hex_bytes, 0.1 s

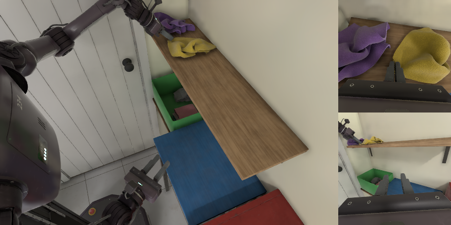R -56 666 306, 57 9 82, 82 0 -57, 30. L -22 582 886, 67 73 12, 30 -12 -95, 3. Base. Camera 1800, -4 79 61, 100 5 0

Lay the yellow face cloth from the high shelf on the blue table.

800800800800800800BA1800800800800800800FFF800800800
